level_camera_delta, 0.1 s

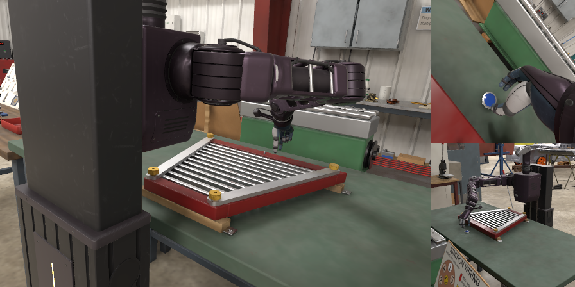R 237 283 1009, 0 100 -1, 37 0 93, 38, tips 13 14 104, 20 64 106, 5 64 105, -8 34 55, -18 33 50. Base. Camera 335, 2 27 96, 100 -7 0

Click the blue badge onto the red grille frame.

R500504500500500500499t500500500i500500500m500500500r500500499l500500500 B500500500
